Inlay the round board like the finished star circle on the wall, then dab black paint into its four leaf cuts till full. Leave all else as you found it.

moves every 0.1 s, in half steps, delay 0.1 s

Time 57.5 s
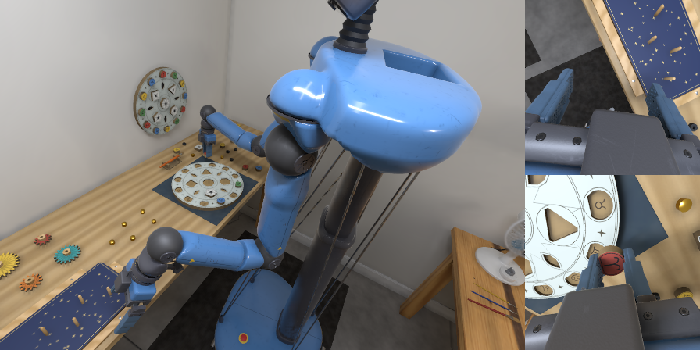C537 R454700542501600500439501579029e521650499 L437674329454585476455500589094e528662373

R419524423500454502500
R435526437500464500500
R453526455498474500500
R472520476498484502500
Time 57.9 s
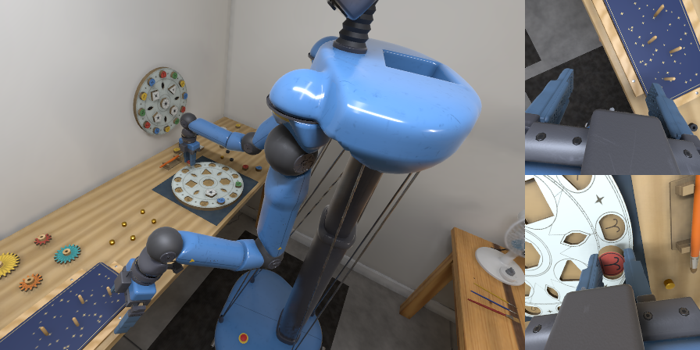C537 R437705525501600501416501554029e510645494 L437674329454585476455500589094e528662373

R488514490500492502500
R498508496
R500504500
hold
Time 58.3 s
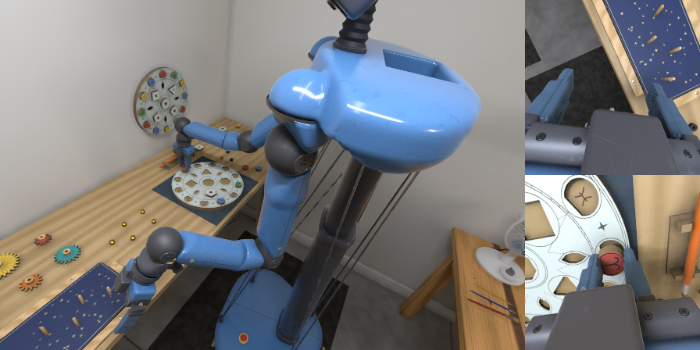C537 R433708521500600500412500547029e507643493 L437674329454585476455500589094e528662373

hold
R500506500
R500512500500502500500
R500514500
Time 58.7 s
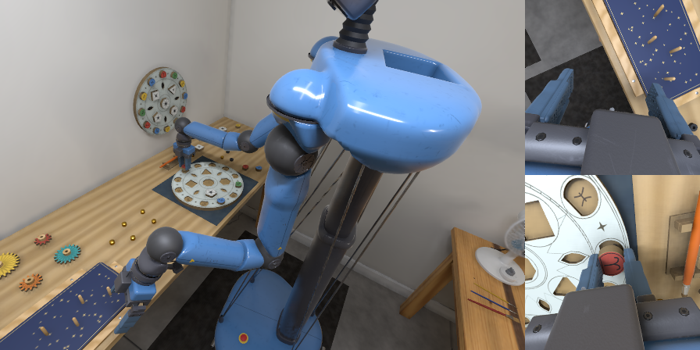C537 R433708521500600500412500547029e507643494 L437674329454585476455500589094e528662373

R500516502
R500516502
R500514500
R500510500
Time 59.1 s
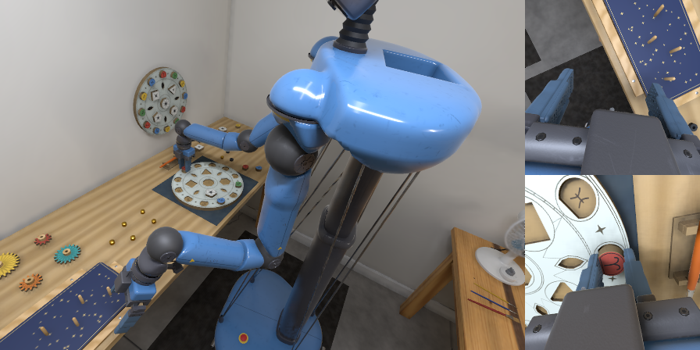C537 R433711521500600500412500548029e507642494 L437674329454585476455500589094e528662373

R500512500
hold
hold
R500504500
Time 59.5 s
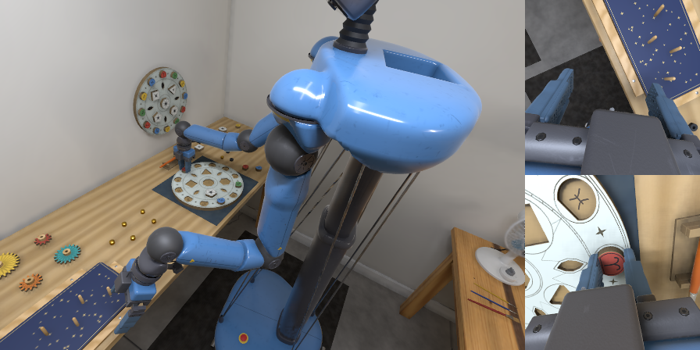C537 R433712521500600500412500548029e507642494 L437674329454585476455500589094e528662373

hold
R500504500500500500517
hold
hold
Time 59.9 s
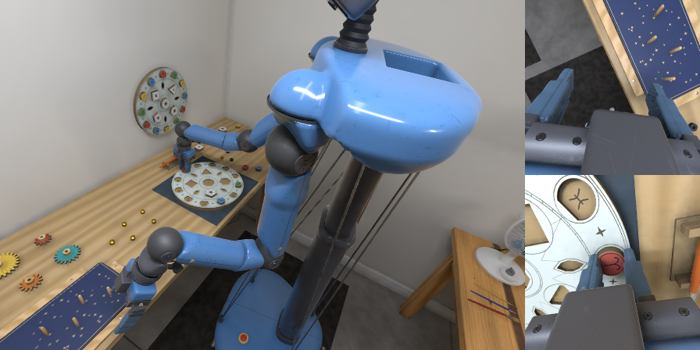C537 R433712521500600500412500548029e507642494 L437674329453585476455500589094e528662373

hold
hold
hold
R500498500
R500490500
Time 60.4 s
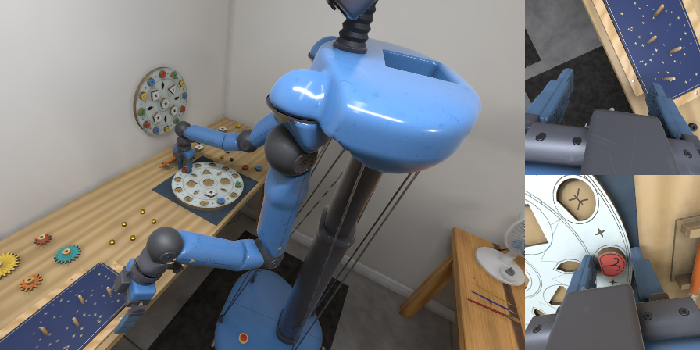C537 R433713521500600500412500548046e507642494 L437674329454585476455500589094e528662373

R502480502500502500500
R510468504500510500500
R520460506500522500500
R534466511500538500500
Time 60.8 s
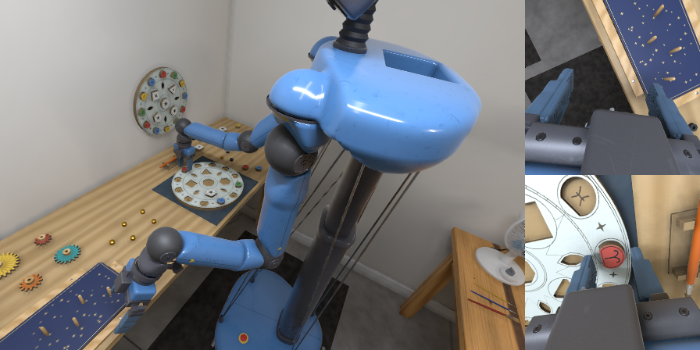C537 R433708522500600500414500551046e508643494 L437674329454585476455500589094e528662373

R546474517500554500500
R560488521500570500500
R570498523500580500500
R574504525498584500500
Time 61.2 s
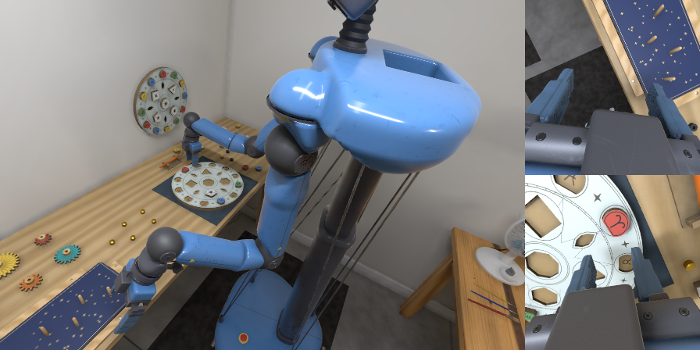C537 R443701525500600500441499580046e516649493 L437674329454585476455500589094e528662373

R574504525498584500500
R574502525500584498500
R574502525500586498500
R572502525500586500500
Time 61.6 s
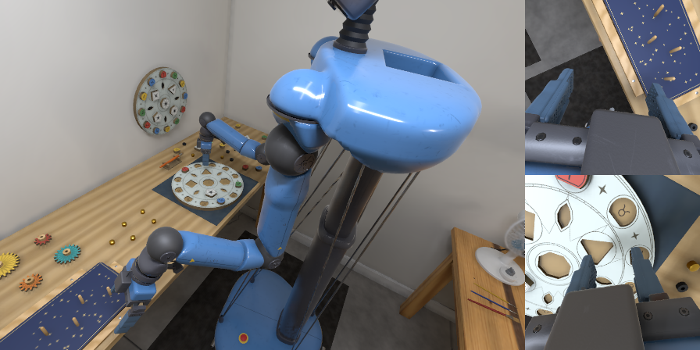C537 R459701531500600500501500600046e529655492 L437674329453585476455500589094e528662373

R572502525500586498500
R574502525500586498500
R574504525500586500500
R572504525500584500500
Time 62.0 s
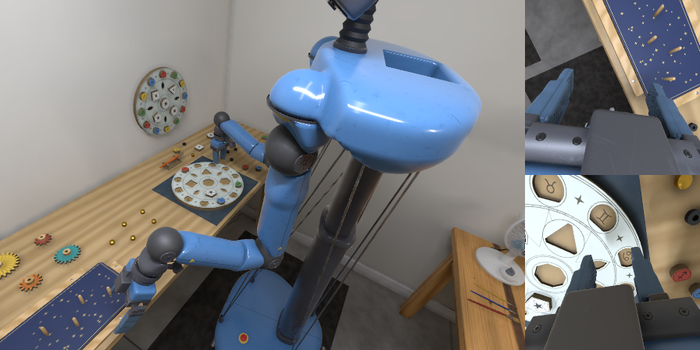C537 R476701536500600500562500578046e539659490 L437674329454585476455500589094e528662373

R572504527500584498500
R574510525500586498500
R572516525500584500500
R568524525502580500500
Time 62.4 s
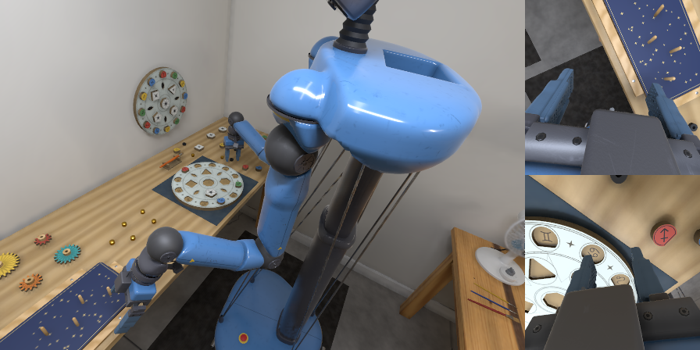C537 R492702542500600500597500525046e547661487 L437674329453585476455500589094e528662373

R564530523502574498500
R552532517500560498500
R536530513500544500500
R522524506500526500500
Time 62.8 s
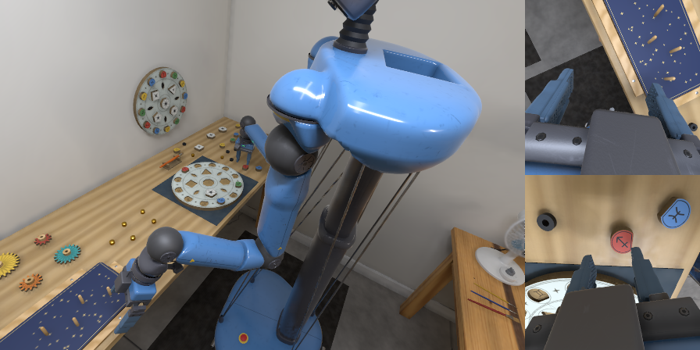C537 R505708546500600500595500470046e553662483 L437674329453585476455500589094e528662373

R510516502500512500500
R504510502
hold
hold
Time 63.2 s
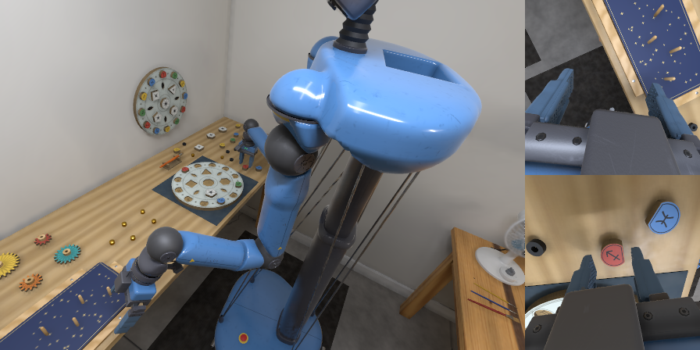C537 R509711547500600500591500458046e554662482 L437674329454585476455500589094e528662373

hold
R498506500
R498514500500502500500
R498520498
R500520498
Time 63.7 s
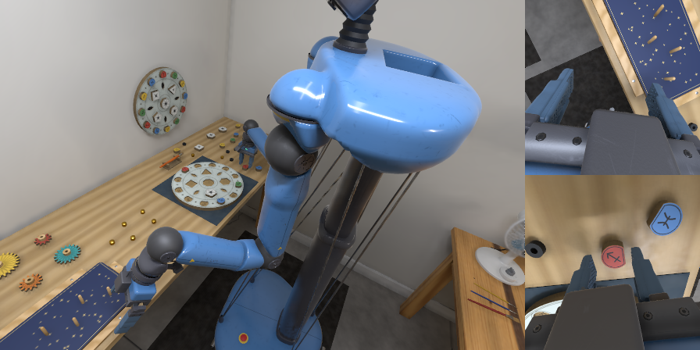C537 R508713548500600500591500458046e554662483 L437674329454585476455500589094e528662373

R500516500
R500512500
hold
R500504500
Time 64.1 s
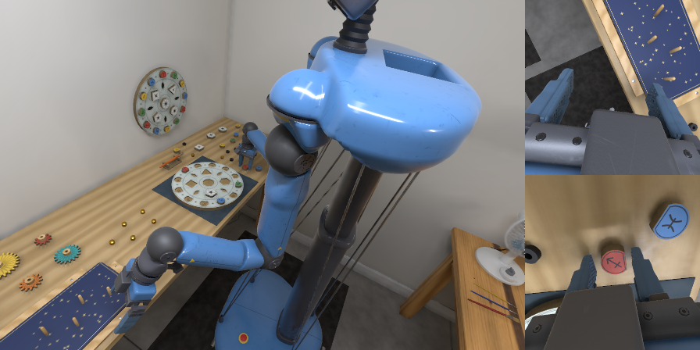C537 R508716547500600500590500457046e554662482 L437674329454585476455500589094e528662373

R500502500502502500470
hold
R500502500500500500500
hold
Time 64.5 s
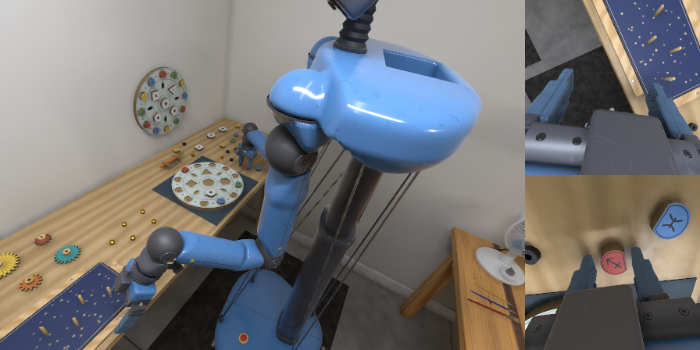C537 R508716547500600500590500456046e554662482 L437674329454585476455500589094e528662373

hold
hold
hold
hold
R500490500
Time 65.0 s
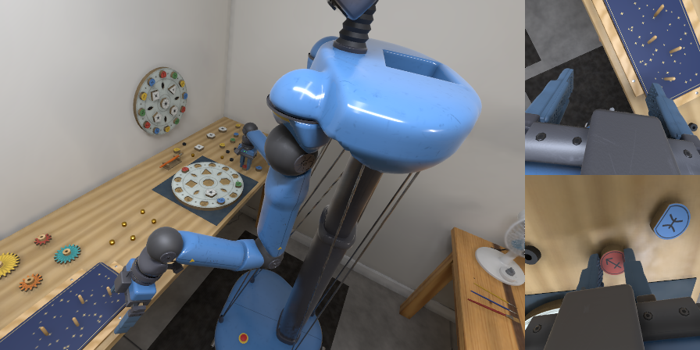C537 R508716547500600500590500457029e554662482 L437674329454585476455500589094e528662373

R498476496500498500500
R492462486500488500500
R487452470500478500500
R473448446500462500500
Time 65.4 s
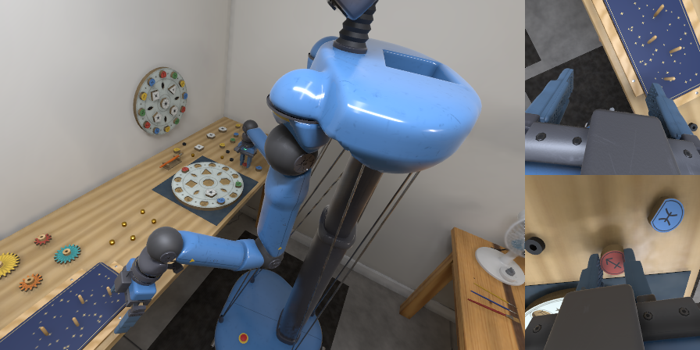C537 R507711546500600500592500460029e554662482 L437674329454585476455500589094e528662373

R461450423498446500500
R452466405498432500500
R444484393498422500500
R442496387498418500500
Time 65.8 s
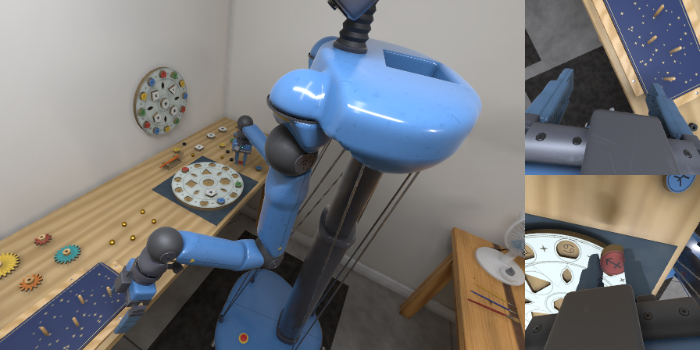C537 R499700530500600501600500498029e556662478 L437674329454585476455500589094e528662373

R442500387498418500500
R440502387498416500500
R440504385498416500500
R440510385498418500500
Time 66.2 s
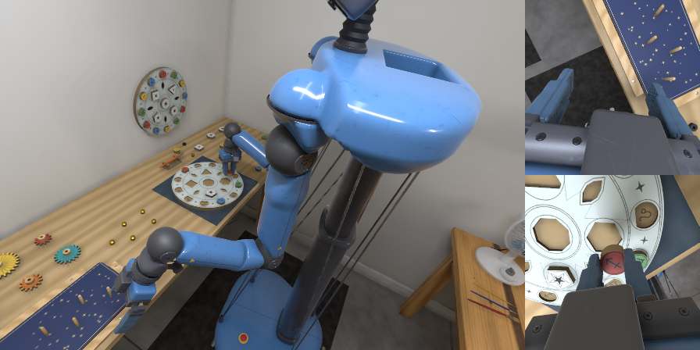C537 R486699506500600501582499557029e557662475 L437674329454585476455500589094e528662373

R440516387498418502500
R442522391498420502500
R448526399498426500500
R457528417498440500500
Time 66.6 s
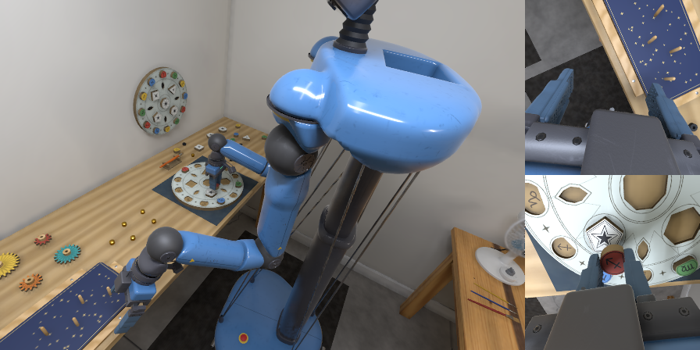C537 R475701484500600501541499591029e551662475 L437674329454585476455500589094e528662373

R467528439498456502500
R481522464498474502500
R490514484500488500500
R496508494500496500500
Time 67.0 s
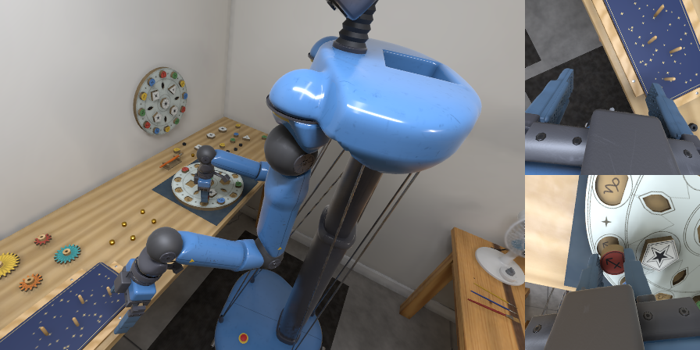C537 R466707467500600500500500600029e545661473 L437674329454585476455500589094e528662373

hold
R500504500
hold
hold
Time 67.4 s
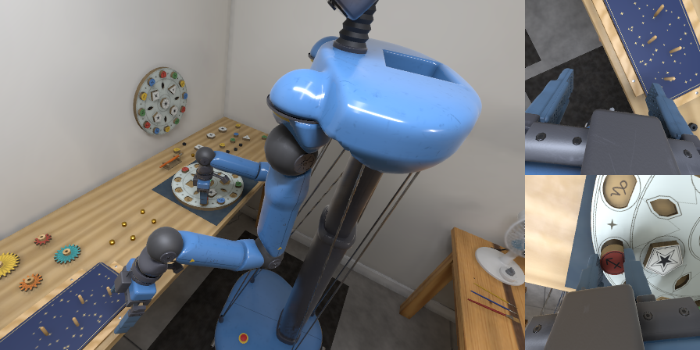C537 R466708467500600500498500600029e545661473 L437674329454585476455500589094e528662373

R500506500
R500510500
R500514500
R502516500
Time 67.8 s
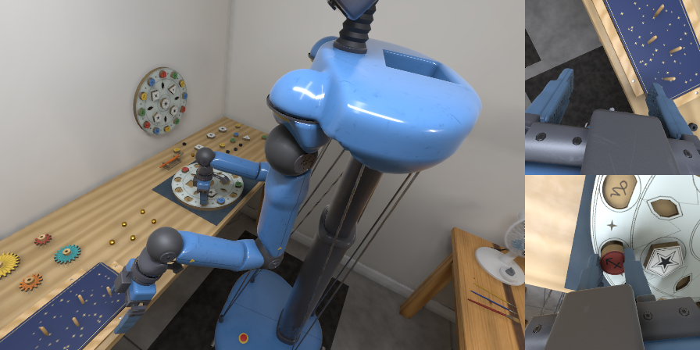C537 R466709467500600500498500600029e545661473 L437674329454585476455500589094e528662373

R502516500
R500514500
R500512500
R500510500
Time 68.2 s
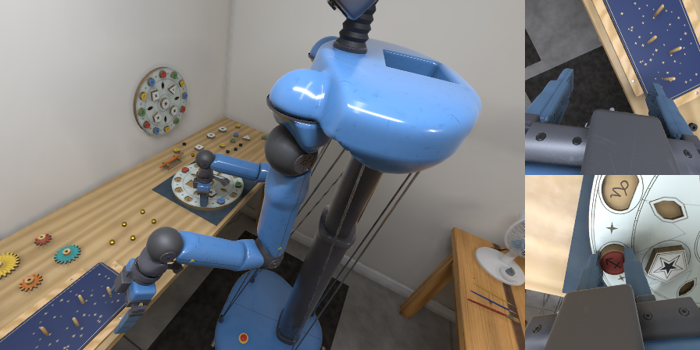C537 R466712467500600500498500600029e545661473 L437674329454585476455500589094e528662373

hold
hold
R500502500
hold
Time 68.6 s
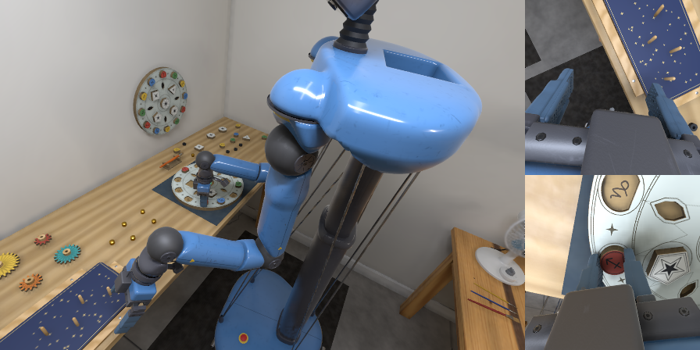C537 R466712467500600500498500600029e545661473 L437674329453585476455500589094e528662373

hold
hold
R500502500500500500517
hold
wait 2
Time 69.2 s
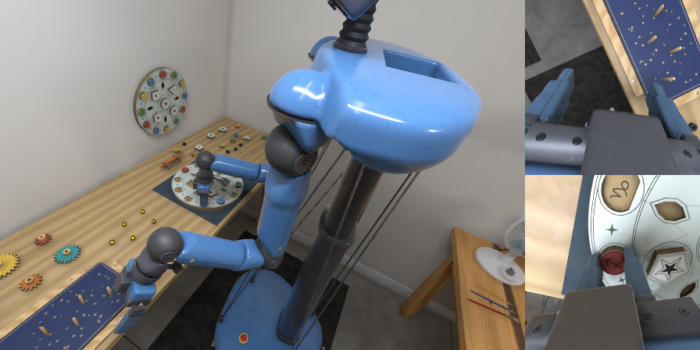C537 R466712467500600500498500600029e545661473 L437674329453585476455500589094e528662373

hold
hold
R502498500
R502488500
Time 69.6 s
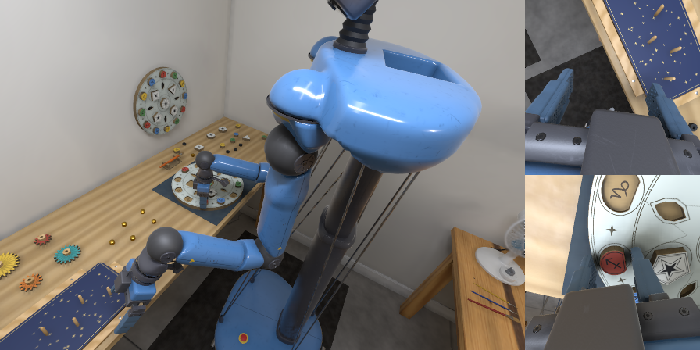C537 R466712467500600500498500600046e545661473 L437674329454585476455500589094e528662373

R506476506500498500500
R512462516500496500500
R525458534500494500500
R543466559500490500500
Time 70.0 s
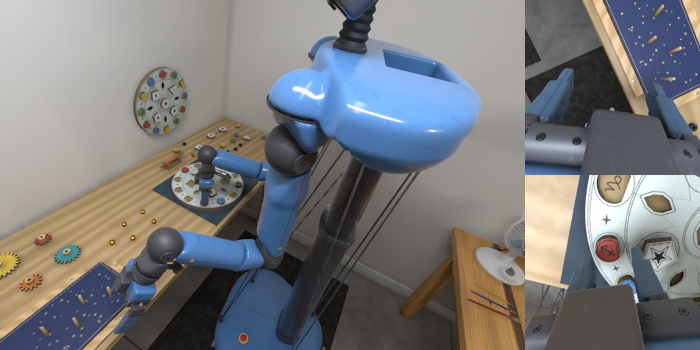C537 R467707468500600500496500600046e546661473 L437674329454585476455500589094e528662373

R559480579500488500500
R570492593500484500500
R578500603502482498500
R580504605502482498500
